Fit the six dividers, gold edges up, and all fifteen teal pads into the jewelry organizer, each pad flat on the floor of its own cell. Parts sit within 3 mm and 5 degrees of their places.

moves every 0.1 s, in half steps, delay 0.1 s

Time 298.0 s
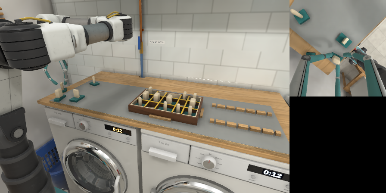C525 R385578468502600499482500402043t500472699i525514699m475514699e473509449

R472520502
hold
hold
hold
hold
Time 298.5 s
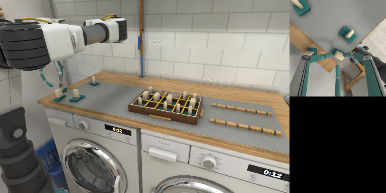C525 R380581468500600499483500401043t500472699i525514699m475514699e467512452

R498510498502498500500
R497522496
R499536496502498500500
R500542498t500502500i498499500m502499500
R498536498t500504500i496498500m504498500
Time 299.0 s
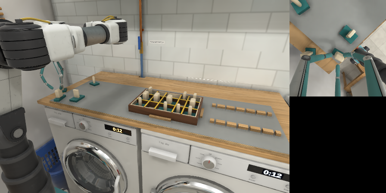C525 R380585468500600500484501401043t500472699i524514699m475514699e467513452

R498526500t500504500m504498500
Rt500504500i496498500m504498500
Rt500504500i496498500m504498500
R498500498t500504500i496498500m504498500
Rt500504500i496498500m504498500
